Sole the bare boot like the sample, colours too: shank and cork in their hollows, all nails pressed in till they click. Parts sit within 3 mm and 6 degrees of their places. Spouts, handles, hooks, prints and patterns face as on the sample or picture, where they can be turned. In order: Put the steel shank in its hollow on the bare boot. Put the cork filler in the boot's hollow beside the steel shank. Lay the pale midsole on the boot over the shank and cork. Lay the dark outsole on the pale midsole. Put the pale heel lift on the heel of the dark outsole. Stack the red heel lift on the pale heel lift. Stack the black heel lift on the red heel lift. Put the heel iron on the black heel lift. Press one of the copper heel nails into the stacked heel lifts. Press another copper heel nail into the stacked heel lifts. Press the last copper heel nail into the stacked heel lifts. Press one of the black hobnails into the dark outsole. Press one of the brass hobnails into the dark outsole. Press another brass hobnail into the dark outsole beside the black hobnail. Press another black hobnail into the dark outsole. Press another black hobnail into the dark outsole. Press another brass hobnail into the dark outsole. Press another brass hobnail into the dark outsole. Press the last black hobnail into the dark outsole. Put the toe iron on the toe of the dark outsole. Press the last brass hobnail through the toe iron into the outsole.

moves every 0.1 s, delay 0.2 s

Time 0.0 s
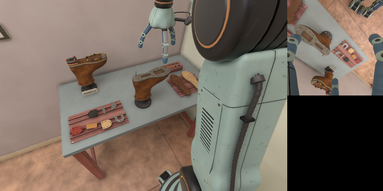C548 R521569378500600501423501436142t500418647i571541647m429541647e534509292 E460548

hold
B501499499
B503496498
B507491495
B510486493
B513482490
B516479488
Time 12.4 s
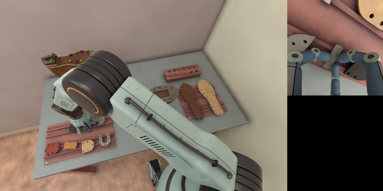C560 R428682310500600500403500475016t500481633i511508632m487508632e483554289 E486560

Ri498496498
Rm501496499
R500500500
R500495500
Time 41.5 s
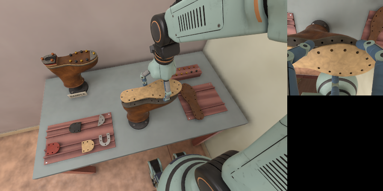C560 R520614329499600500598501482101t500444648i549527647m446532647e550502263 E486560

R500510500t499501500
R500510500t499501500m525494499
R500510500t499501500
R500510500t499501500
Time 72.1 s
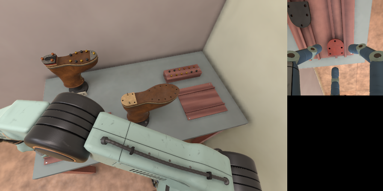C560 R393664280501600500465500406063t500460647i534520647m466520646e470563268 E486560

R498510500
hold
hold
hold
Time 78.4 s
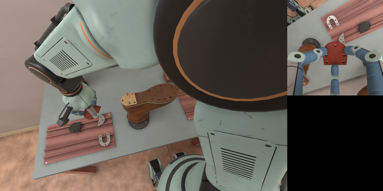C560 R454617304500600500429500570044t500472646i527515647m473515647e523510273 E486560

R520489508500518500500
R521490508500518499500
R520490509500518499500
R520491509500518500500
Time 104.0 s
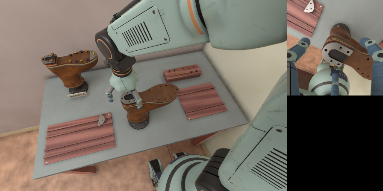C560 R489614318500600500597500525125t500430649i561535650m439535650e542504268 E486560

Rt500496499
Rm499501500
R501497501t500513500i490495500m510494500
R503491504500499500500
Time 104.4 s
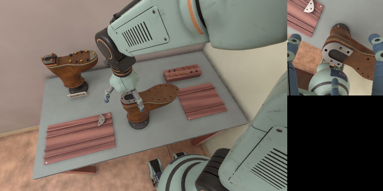C560 R489614318500600500597500525142t500418647i571540647m430540647e542504268 E486560

R509487510500498500500t500512500i491495500m510495500
R517486517500497500500t500507499i492495499m509495499
R521489522500496500500t500505500i491495500m510495500
R523494524500496500500t500504500i491495500m510494500
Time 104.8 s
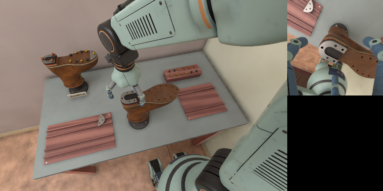C560 R492610321500600500596500527122t500432647i560535647m440534647e544503267 E486560

R524499525500496500500t500505500i490494500m510494500
R524502526500496500500t500507500i491495500m510494500
R524504526500496500500t500508500i491495500m510494500
R524505525500497499500t500508500i490494499m510494497
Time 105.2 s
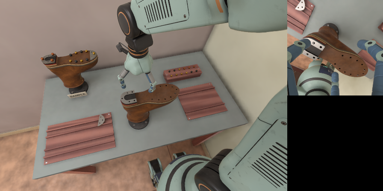C560 R502608332499600500595501532100t500438647i549528647m452528647e546503268 E486560

R524507525501497499500t500508500i490494496m510494493
R523509524501496500500t500508499i490494492m510494489
R523510525500496500500t500508500i488493487m511494489
R523510525500497500500t500511495i490494489m510494492
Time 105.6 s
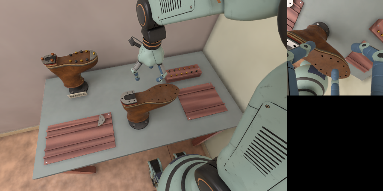C560 R513611343500600500593500537075t500448647i537522645m465520642e545505273 E486560

R523511524501497500500t500512492i490494493m510494496
R523511523501496499500t500512489i491495498m508495499
R522511524501496499500t500513490i489494499m510495499
R522513524500497500500t500510494i494497500m505497500
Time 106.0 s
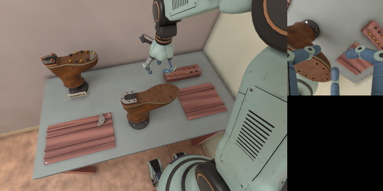C560 R523615353499600499591501542046t500461641i525514633m477513633e545508281 E486560

R522514524500497500500t500507497i495497500m505497500
R523514524501497500500t500505499i497498500
R523513523501497500500t500505500
R522513523501497499500t500505500
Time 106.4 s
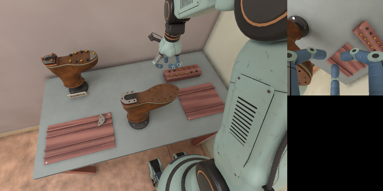C560 R533621364499600499588501547027t500473633i517510633m484509633e546512290 E486560

R521514524501496499500t500507500
R521515523500496500500
R522516523500497500500t500501499i498499499m502499499
R522516523501497500500t500503497i494497496m506497496
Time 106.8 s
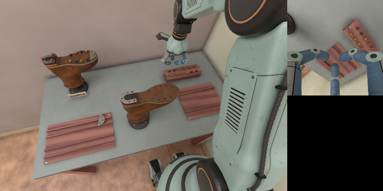C560 R543627374500600500586500552020t500480633i515509633m485508633e548517299 E486560

R522516522501497500500t500501500i501500500m499500500
R521517522501496500500i502501501m498501501
R521518522500496500500
R521519522500497499500
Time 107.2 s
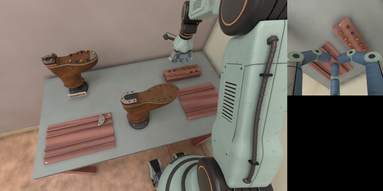C560 R552634384499600500583501556014t500483632i512507631m488507631e552525309 E486560

R520520521501497499500
R519520520501496500500
R518521520501496500500
R518524520501496500500
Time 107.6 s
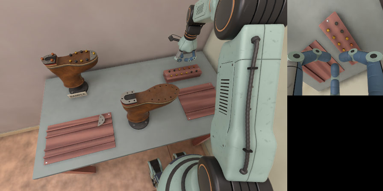C560 R561643393500600500580500560018t500483633i515508632m485508633e556534318 E486560

R517526518500496500500
R515526516500497500500
R513528514501497500500
R511531511501496500500
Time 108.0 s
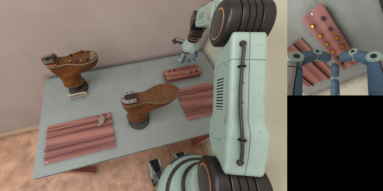C560 R569653402500600499576501565018t500483633i515508632m485508633e560546326 E486560

R507529508501496500500
R504523504
R502514501500499500500
R500505500
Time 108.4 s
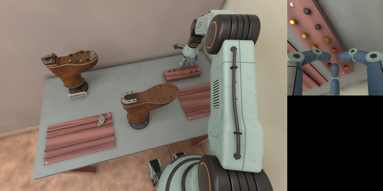C560 R573666406499600500573501569018t500483633i515508632m485508633e563558332 E486560

hold
R500500500
hold
hold
hold
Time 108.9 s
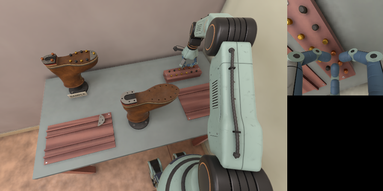C560 R573668406499600500572501569018t500483633i515508632m485508633e563560333 E486560

R500505499
R500510498
R500512497
R500510498
R500509499
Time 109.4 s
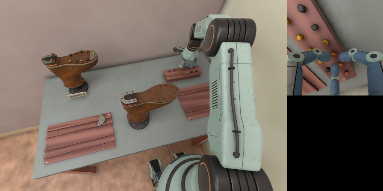C560 R573671406499600500572501569018t500483633i515508632m485508633e563561333 E486560

R500508499
R500505500
R500502500
hold
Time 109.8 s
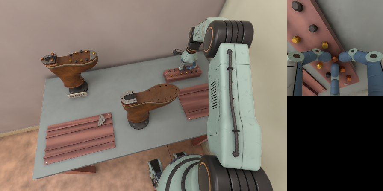C560 R573675405499600500572501569018t500483633i515508632m485508633e563563334 E486560

Rt500505500i496498500m505498500
hold
Rt500505500i496498500m505497500
Rt500504500i496498500m505497500
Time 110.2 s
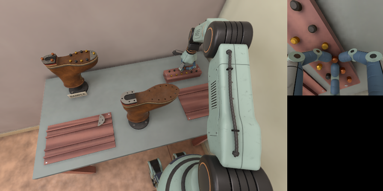C560 R573675405499600500572501569015t500485633i514508633m487508633e563563334 E486560

Rt500499500i496498500m500499500
Rt500505496i493496495m507495494
Rt500515488i481489482m520488480
Rt500520484i477487475m525486474
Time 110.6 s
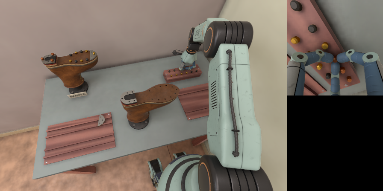C560 R573675405499600500572501569009t500487633i510506633m490506634e563563334 E486560

Ri478487477
Rt500518486
hold
hold
R500492500
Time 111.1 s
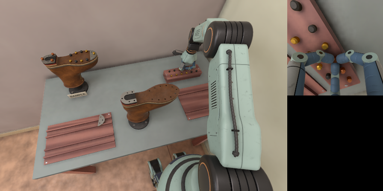C560 R573675405499600500572501569006t500489632i509506632m490506633e563563334 E486560

R500485500
R500481500
R499479499500499499500
R496476496
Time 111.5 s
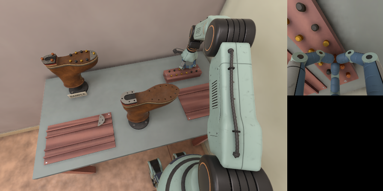C560 R573671405499600500572501569006t500489632i509506632m490506633e563561333 E486560

R491474491500498500500
R482471483500496500500
R475469475500495500500
R471469470500495500500t500519485i477485475m525486473
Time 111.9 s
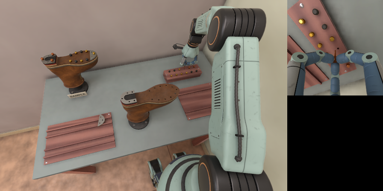C560 R571660402500600500570500571006t500489632i509506632m490506633e562553330 E486560

R469470469499494500500t500521482i475484470m528484468
R469471469499494500500t500523479i473483466m529483464
R469472470499495501500t500524477i472482463m530483461
R468472469499495501500
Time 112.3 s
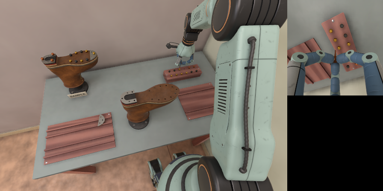C560 R558647390501600501564499577006t500489632i509506632m490506633e555536319 E486560

R468472468499495500500
R469473468499495500500
R468474468499495500500
R468475469499495500500
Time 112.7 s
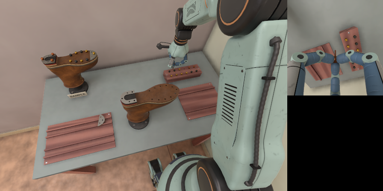C560 R542633374500600501557499582006t500489632i509506632m490506633e548520302 E486560

R467474468499495500500
R467474467499495501500
R468475468499495501500
R467476468499495500500
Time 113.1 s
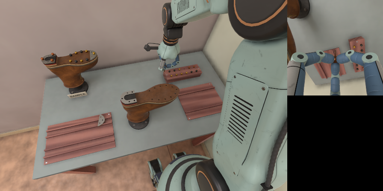C560 R529623362501600500551499586006t500489632i509506632m490506633e545513292 E486560

R466477467499495500500
R467478467500495501500
R466479466499494501500
R465481466499494500500
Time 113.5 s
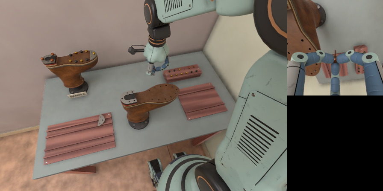C560 R515612347500600501544499590006t500489632i509506632m490506633e544507279 E486560

R464483466499494500500
R464487466499494501500
R464492465499494501500
R466499467500495500500
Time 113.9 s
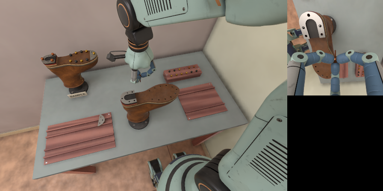C560 R499604332501600500536499593006t500489632i509506632m490506633e545504269 E486560

R471505472499495500500
R479509480499496501500
R487510488t500522480i473482466m529483464
R494506494t500520483i475483470m528484469
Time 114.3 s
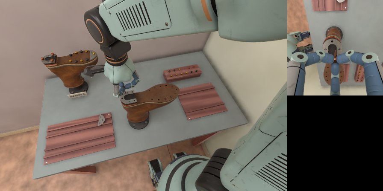C560 R485604319501600500528500596006t500489632i509506632m490506633e544503266 E486560

R498502499500499500500t500517486i478485476m525486474
Rm524486475
hold
hold
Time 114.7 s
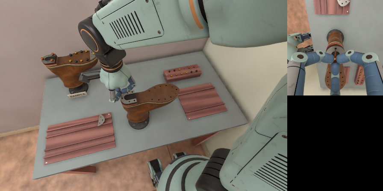C560 R483607316500600500527499596006t500489632i510506632m491506633e542503267 E486560

R500502500
R500503500
R500504500
R500505500
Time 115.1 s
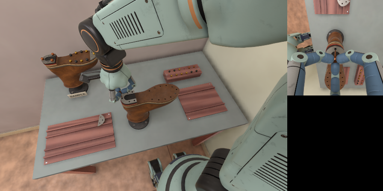C560 R483607316500600500527500596006t500489632i510506632m490506633e542503267 E486560

R500506500
R500507500
R500509500
R500510500
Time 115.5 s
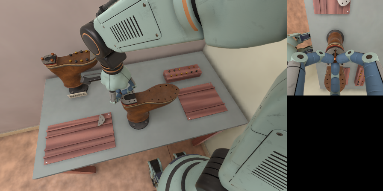C560 R483610316500600500527500596006t500489632i510506632m490506633e541504268 E486560

R500510500
R500509500
R500510500
R500510500
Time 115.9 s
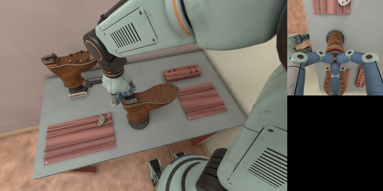C560 R483614316500600500527500596006t500489632i510506632m490506633e540504269 E486560

R500509500
R500507500
R500509500t500518485i477484473m526486472
R500511500t500520483i475483470m528484469
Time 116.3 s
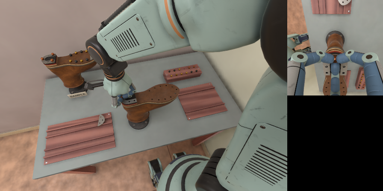C560 R483617317500600500527500596007t500489632i510506632m490506633e538505270 E486560

R500511500t500523479i472483466m529483464
Rt500524479i471483465m530482463
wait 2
R500505500t500513491i482489485m519489484
R500501500t500499500i499499500m501499500
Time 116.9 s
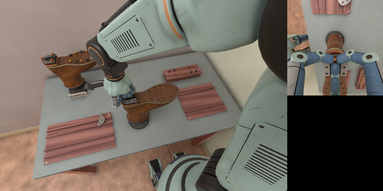C560 R483618317500600501527499596007t500489631i510506631m490506632e538505271 E486560

R500499500t500498500i501501500m499501500
Rt500497500i502502500m498502500
hold
hold
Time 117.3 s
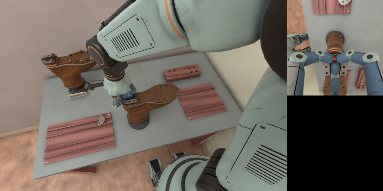C560 R483617316500600500527500596009t500487632i511507632m489506633e538505270 E486560

Rt500500499
Rt500499500i501500500m498500500
R500498500t500498501i503501501m497501500
R502493502
R506489505500501500500t500498501
R515487513500503500500
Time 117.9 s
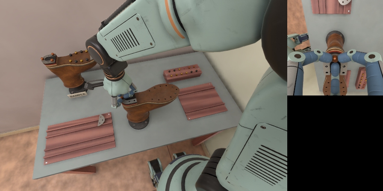C560 R483616316500600500527500596015t500485632i513508632m487508633e539505270 E486560

R524488522500504500500i501500500
R532494529499505500500
R536501534500506500500
R537507535500506500500
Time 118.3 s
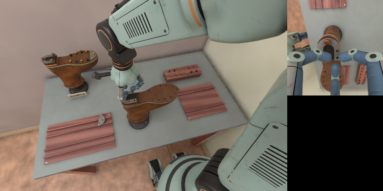C560 R491611324500600500531500595018t500483633i514509633m486508633e542504269 E486560

R536510534500506500500
R537514534501505499500
R537516534501505499500
R536518533501505499500
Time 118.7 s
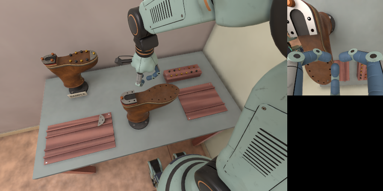C560 R507614339499600499540501592018t500483633i515508633m486508633e544505273 E486560

R536519534501506499500
R535520533501505500500
R535521533500505500500
R535522533500505499500
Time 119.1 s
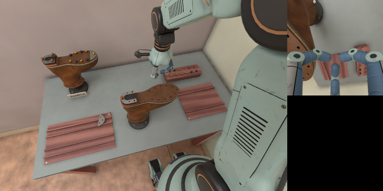C560 R523622353500600500547501588018t500483633i515508633m486508633e544509283 E486560

R534522532501505499500
R534523532501505500500
R534523532501505500500
R534523532501505499500
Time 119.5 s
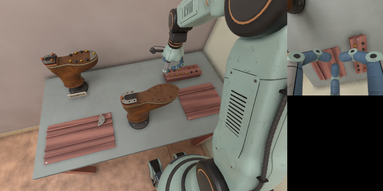C560 R539632368500600499554501584018t500483633i515508633m486508633e547516297 E486560

R534523531501505499500
R534524532501505499500
R534524532501505500500
R534525531501505500500
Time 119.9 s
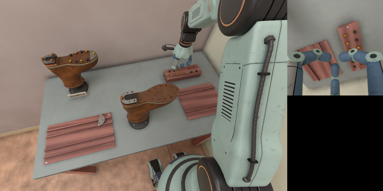C560 R554642381500600499560501580018t500483633i515508633m486508633e552526310 E486560

R534526531501505500500
R533526531500505499500
R531527530500505499500
R528527527501505500500
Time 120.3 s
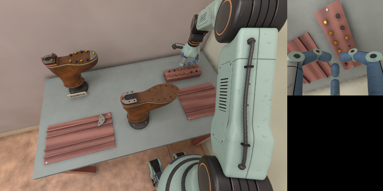C560 R569653395499600499566501575018t500483633i515508633m486508633e559540322 E486560

R524526523501504500500
R515521515501503500500
R508515508
R503508503501501499500
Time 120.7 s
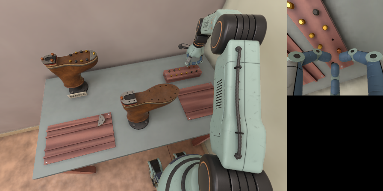C560 R581666406499600499571501570018t500483633i515508633m486508633e567560332 E486560

hold
hold
hold
R500506500
